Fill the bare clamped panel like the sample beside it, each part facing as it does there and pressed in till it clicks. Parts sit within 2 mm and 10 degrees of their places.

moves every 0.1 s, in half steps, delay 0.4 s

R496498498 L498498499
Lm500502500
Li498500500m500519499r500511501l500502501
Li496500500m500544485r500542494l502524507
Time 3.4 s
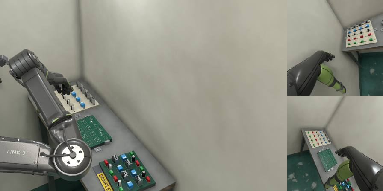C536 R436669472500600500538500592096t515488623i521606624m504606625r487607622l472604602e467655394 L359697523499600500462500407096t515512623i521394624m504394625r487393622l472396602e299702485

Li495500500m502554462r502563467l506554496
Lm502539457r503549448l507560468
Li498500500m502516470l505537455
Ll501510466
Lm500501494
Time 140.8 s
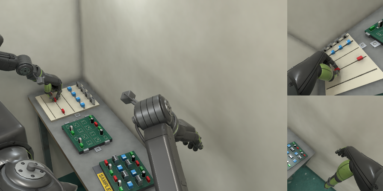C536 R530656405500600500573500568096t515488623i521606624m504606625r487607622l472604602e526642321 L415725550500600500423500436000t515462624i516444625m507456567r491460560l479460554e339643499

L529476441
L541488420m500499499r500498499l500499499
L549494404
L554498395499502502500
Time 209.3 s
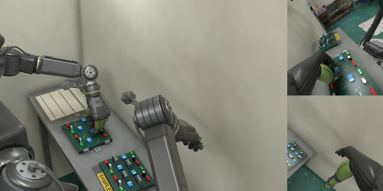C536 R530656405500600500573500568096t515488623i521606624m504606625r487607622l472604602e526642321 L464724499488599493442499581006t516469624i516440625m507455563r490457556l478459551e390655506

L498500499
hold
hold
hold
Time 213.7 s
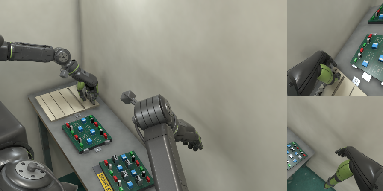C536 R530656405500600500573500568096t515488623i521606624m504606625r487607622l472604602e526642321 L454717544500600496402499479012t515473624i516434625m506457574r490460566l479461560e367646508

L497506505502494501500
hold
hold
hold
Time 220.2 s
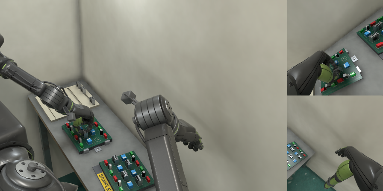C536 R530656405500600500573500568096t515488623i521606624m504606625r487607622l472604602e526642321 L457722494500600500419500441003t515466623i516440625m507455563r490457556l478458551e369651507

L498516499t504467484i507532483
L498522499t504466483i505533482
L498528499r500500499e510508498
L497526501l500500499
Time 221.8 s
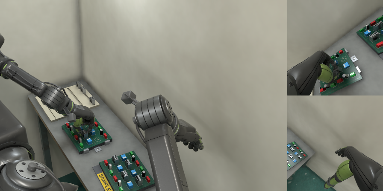C536 R530656405500600500573500568096t515488623i521606624m504606625r487607622l472604602e526642321 L457723494500600500419500441003t514466623i516442624m507455563r490457556l478458551e369651507

Lt499503500i499497500
Lt500502500i500498500
hold
Li500501500
L498494499t500501500m500500502r500501501l500501501
L498486499i499500500r500501502
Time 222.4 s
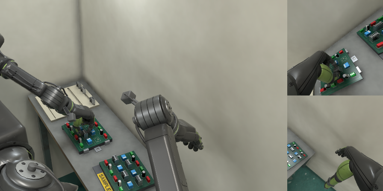C536 R530656405500600500573500568096t515488623i521606624m504606625r487607622l472604602e526642321 L457722494500600500419500441007t514469624i516439624m507455563r490457556l478458551e369651507

L497476501500498500500l500500501
L497472505500494500500m500500502r500500502l501500501
L498478521496482498500t501500500i500499500m500499503l501500501
L497488544494466494500t501506501i500493501m500501507r500500502l501502505
L496496571490446488500i500492501r500503504
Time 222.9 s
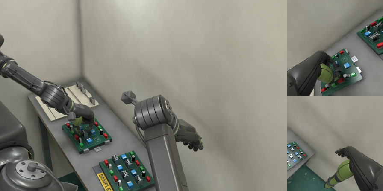C536 R530656405500600500573500568096t515488623i521606624m504606625r487607622l472604602e526642321 L457721494500600500419500441008t514470624i516439625m507455564r490458557l478459551e369650507

L495500595490428485500m499500502r500503504l500500503e498504499
L494500608490416481500m499500502r500502503l500500503e509504500
L495498611493412478500i499499500r500500502l500500502
L494500608498410478500m500500502r500500502
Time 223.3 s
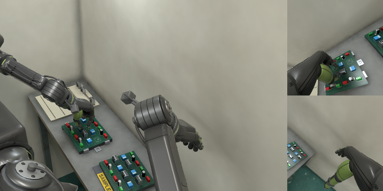C536 R530656405500600500573500568096t515488623i521606624m504606625r487607622l472604602e526642321 L457717499502600498428500430011t515472624i516436625m507456568r490458559l478460554e368649508

L495500606501412478500m500500502l501500501
L496500600504416480500r500499501e547518498
L496500588505424482500r500499501
L499504565507444488500
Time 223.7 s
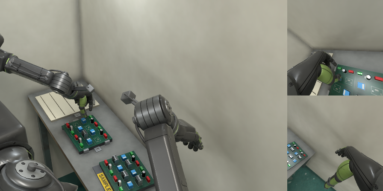C536 R530656405500600500573500568096t515488623i521606624m504606625r487607622l472604602e526642321 L456717522518598496480500402018t515476625i515430626m506456573r490461563l478461558e369651507

L499510540506464492500
L499508520505482496500
L497504505
L498500499500500500500
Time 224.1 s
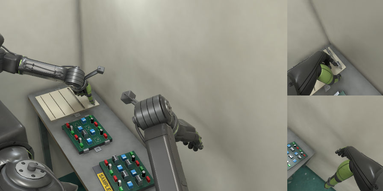C536 R530656405500600500573500568096t515488623i521606624m504606625r487607622l472604602e526642321 L456717544531594513541499409018t515476625i515430626m506457574r491460565l479461559e378655507

hold
hold
hold
hold
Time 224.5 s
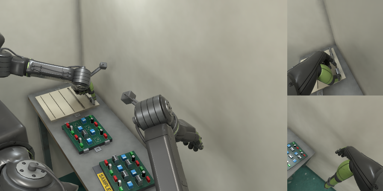C536 R530656405500600500573500568096t515488623i521606624m504606625r487607622l472604602e526642321 L456719551531593521556499417018t515476625i515430626m506457574r491460565l479461559e382658506

L498506499502500501500
L498516499
L498518499
L498514499
L498508499
Lt500494500i500506500
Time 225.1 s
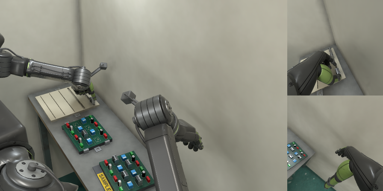C536 R530656405500600500573500568096t515488623i521606624m504606625r487607622l472604602e526642321 L456720551531593521556500417018t515476625i515430626m506457574r491460565l479461559e382658506

L498500499501498498500
L499500497501496498500t500494500i500507500
L499498497500496500500t500495500i501507500
L498498499t501496499i501505499
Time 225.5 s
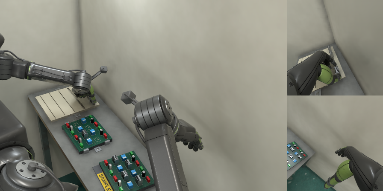C536 R530656405500600500573500568096t515488623i521606624m504606625r487607622l472604602e526642321 L456723551531593521556500417018t515476625i515430626m506457574r491460565l479461559e383660505

L498500499t501489496i502511496m500500497r499499498l500500498
Lt501483494i502516494r500500497
Lt501482494i502517494m500500497r500500497l500500497
Lm500500497r500500497
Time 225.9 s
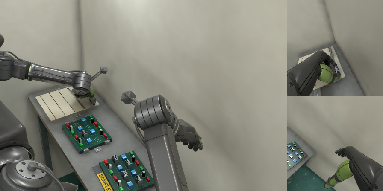C536 R530656405500600500573500568096t515488623i521606624m504606625r487607622l472604602e526642321 L456724550531593522558500418010t515471625i515435626m506456574r491460565l479461559e384660505

Lm500500497r500500497l501499498
Lm500500497r500500497l501499498
hold
L497492501m500500497r500499497l500500498
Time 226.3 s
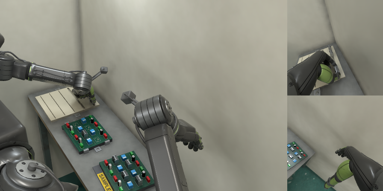C536 R530656405500600500573500568096t515488623i521606624m504606625r487607622l472604602e526642321 L456724550531593522558500419009t515470624i515437625m506456572r490460563l479461557e384660505

L498484499
L499466497500504500500m500500497l500500498
L498452495500514500500e478472511
L496454486500534500500m500499497r499499499l500499499
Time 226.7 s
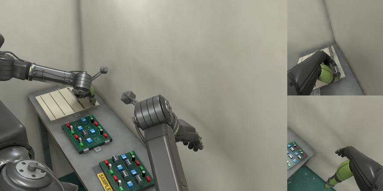C536 R530656405500600500573500568096t515488623i521606624m504606625r487607622l472604602e526642321 L456724550530593522558500418009t515470624i515437625m506456568r490460559l479460554e384660505

L497466476498554499500
L497482467498572499500
L499494463501586498500t502483495r500499499l500499499
L498500461501592498500e429468496
